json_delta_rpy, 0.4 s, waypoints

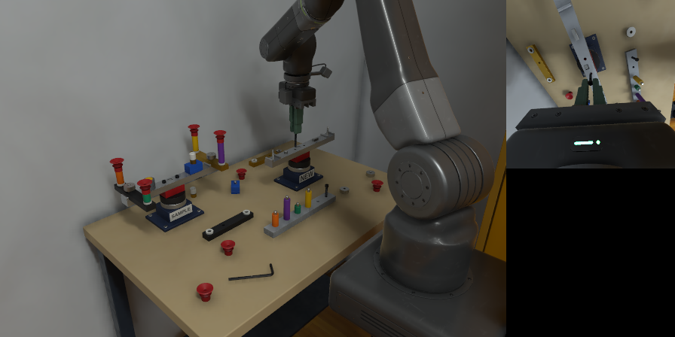R 538 -212 967, 0 0 -100, -96 27 0, 8. Base. Camera -165 622 1380, 65 -62 -44, -70 -72 -2

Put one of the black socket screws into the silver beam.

{"arm": {"position": {"x": -0.4, "y": 0.5, "z": -3.6}, "rotation": {"roll": 0.1, "pitch": 0.0, "yaw": 0.0}, "grip": 0.00}, "base": {"forward": -0.2, "left": 0.0, "turn_left": 0.0}}
